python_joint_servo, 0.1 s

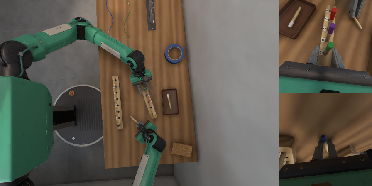R joints 89 29 -115 92 -59 60 92, 528 -64 15, -35 35 -87, -70 -71 0, 14. L joints 30 37 -36 105 -106 69 -37, 574 126 28, 19 -68 -71, -96 -26 0, 34. Torso joints 658. Camera 539 33 977, 0 8 -100, 100 -7 0
right.servo_j([1.559, 0.501, -2.002, 1.597, -1.025, 1.039, 1.613])
right.gripper.move(0.014)
left.servo_j([0.517, 0.653, -0.634, 1.835, -1.854, 1.196, -0.642])
left.gripper.move(0.034)
torso.move(0.658)

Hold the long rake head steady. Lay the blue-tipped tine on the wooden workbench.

right.servo_j([1.555, 0.499, -2.003, 1.595, -1.029, 1.034, 1.612])
left.servo_j([0.519, 0.651, -0.639, 1.833, -1.861, 1.200, -0.637])
left.gripper.move(0.024)
